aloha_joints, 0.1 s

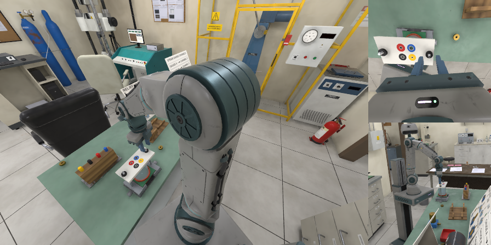R joints -39 -3 -31 126 -2 56 -24, 395 38 1056, 1 0 -100, 54 -84 1, 32. Torso joints 509. Base. Camera -9 100 1528, 61 -44 -66, -59 -81 0
[-0.680, -0.045, -0.549, 2.193, -0.032, 0.981, -0.425, 0.29, 0.509, 0.000, 0.000, 0.000]

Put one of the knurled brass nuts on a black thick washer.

[-0.676, -0.045, -0.551, 2.169, -0.039, 1.010, -0.464, 0.29, 0.509, 0.000, 0.000, 0.000]
